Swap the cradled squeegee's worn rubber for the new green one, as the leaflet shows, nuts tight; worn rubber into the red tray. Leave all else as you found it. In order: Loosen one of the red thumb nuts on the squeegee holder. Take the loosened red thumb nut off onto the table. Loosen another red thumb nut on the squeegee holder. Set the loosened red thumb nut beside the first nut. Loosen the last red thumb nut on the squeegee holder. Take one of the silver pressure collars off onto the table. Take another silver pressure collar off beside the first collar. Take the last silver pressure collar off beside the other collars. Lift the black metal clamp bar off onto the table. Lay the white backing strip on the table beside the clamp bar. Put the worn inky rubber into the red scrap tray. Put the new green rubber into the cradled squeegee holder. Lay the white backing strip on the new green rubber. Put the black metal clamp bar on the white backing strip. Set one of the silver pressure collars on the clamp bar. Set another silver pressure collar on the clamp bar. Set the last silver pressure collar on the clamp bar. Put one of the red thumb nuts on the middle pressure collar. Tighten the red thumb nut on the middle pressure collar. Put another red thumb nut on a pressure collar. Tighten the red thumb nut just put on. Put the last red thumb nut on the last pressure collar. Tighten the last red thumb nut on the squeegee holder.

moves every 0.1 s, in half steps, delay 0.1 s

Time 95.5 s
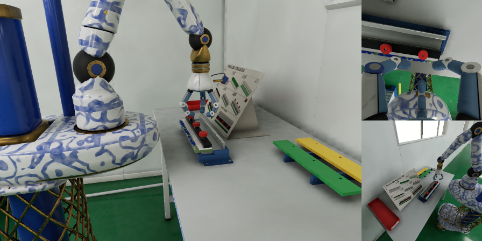C518 R512569464499600501469500405047t500468634i527516633m473516632e467442447

R499516498499516498500t500500499
hold
R500500500
hold
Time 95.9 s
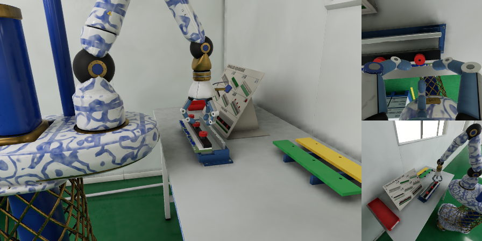C518 R513572463500600500459500409048t500468632i528516633m473516633e469443448

R500500500500500500500
hold
R501502502500504500500
R503506503500510500500
R504514505500518500500
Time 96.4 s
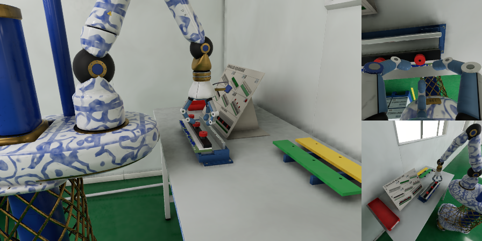C518 R513573463500600500456500410048t500468632i528516633m473516633e469443449

R505520507500524500500
R503524508500522500500
R502524506500514500500
R501526502
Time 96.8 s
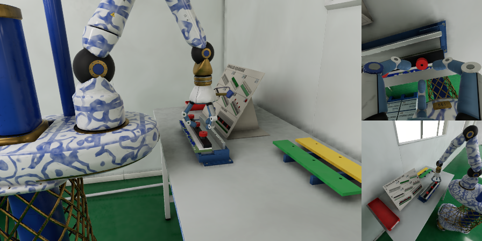C518 R514578465500600500443500418048t500468632i528516633m473516633e473446452

R501526502
R500524500t500504500i496497500m504497500
R500520500
R499514498i495498500m504498500
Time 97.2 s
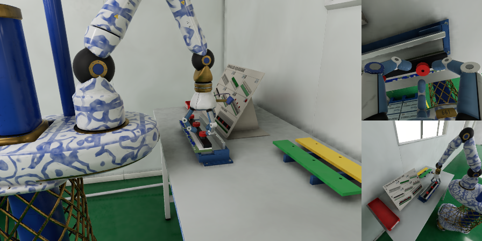C518 R514583465500600500443500418041t500471632i525514633m475514633e477449454

R500506500t500503500i495498500m505498500
Rt500506500i495498500m504498500
Rt500505500i496497500m504497500
Ri496497500m504497500
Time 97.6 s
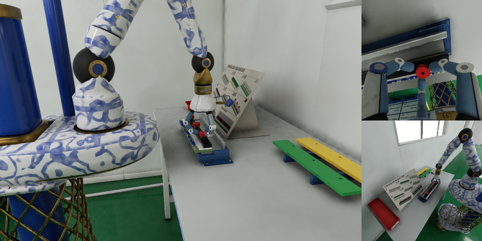C518 R514584465500600500443500418030t500477632i520512633m480512633e478449454

Rt500503500i496497500m504498500
Ri500500499m501500500
Rt500504500m500501499
Rt500504500
Rt500504500
Rt500501499i496498498m504497498
R499500498t500504496i490494494m510494494
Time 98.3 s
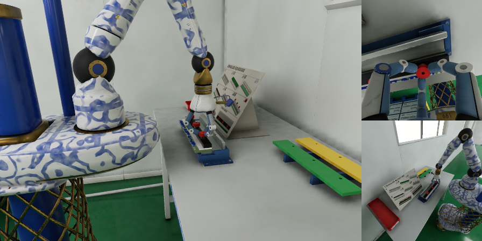C518 R514584465500600500443500418025t500482632i519511632m481511632e478449454

Rt500508493i485491490m515491490
Rt500509493i485492490m515492490
Rt500509494i486493491
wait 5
R502498499
hold
hold
R500498500502486499500
R500498500502462499500
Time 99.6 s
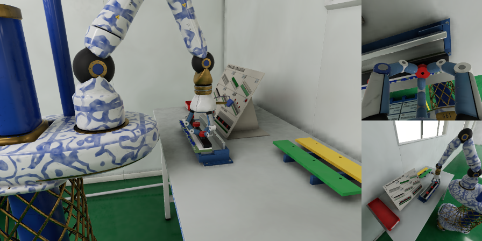C518 R514584465500600500444500417023t500482631i518510632m482510632e478449454

R500498500500434500500
R502498499500408500500
R502498499500394500500
R502498499500388500500
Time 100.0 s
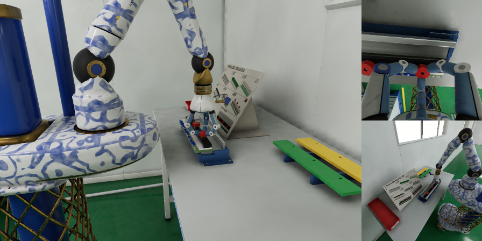C518 R514584465500600500494500400023t500482631i517510632m481509632e480449450

R501498502500386500500
R503498501502388499500
R503498501502388499500
R501498502500388500500m517494490
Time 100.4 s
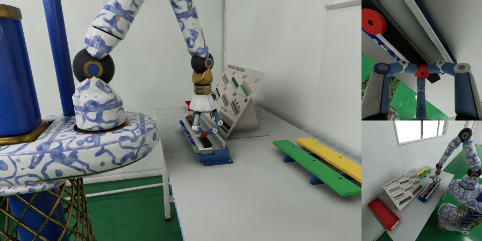C518 R514584465500600500569500427023t500481632i517510632m481509632e482449444

R501498502500386500500
R501498504500386500500
R501498504500388500500
R501498504500388500500
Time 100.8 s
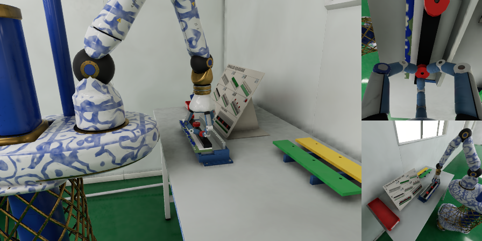C518 R513584464501600499600499502023t500481632i517510632m481509632e484450438

R501498502502388499500
R501498502502386499500
R499498503500386500500
R499498504500388500500
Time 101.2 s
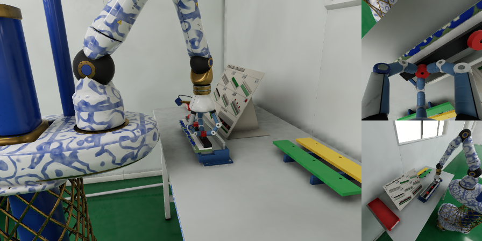C518 R513584464501600500567499575023t500481632i517510632m481509632e486451431

R499498504500388500500
R499500503502386499500m517496489
R499500503502386499500
R499500503500388500500
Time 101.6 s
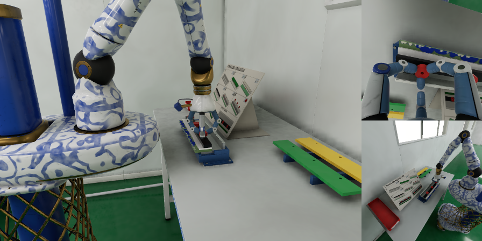C518 R513584464501600501491499600023t500481631i517510632m481509632e489454423

R499500503499388498500
R499500503501386497500
R498498501502386499500
R498498501500388500500
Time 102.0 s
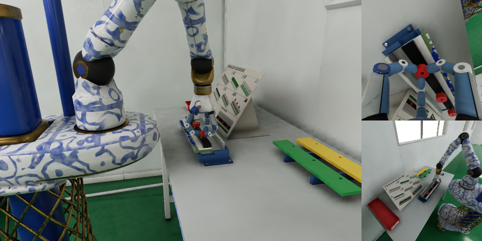C518 R514584464500600501420499561023t500481631i517510632m481509632e493459415

R498500501499388498500
R498500501499388498500m517496489
R498498501499388498500i487492492
R497498499500386500500
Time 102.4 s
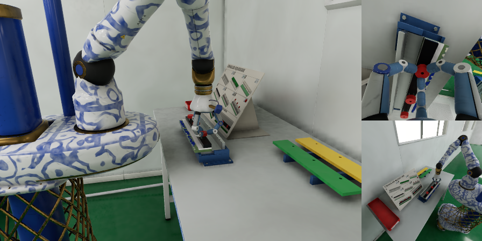C518 R514584464499600500401499483023t500481632i517510632m482509632e496464408

R497500499500386500500
R499500498502388499500
R499500498500398500500t500505497i493496496m509498495
R499500498500418500500t500499500i499500500m500499500
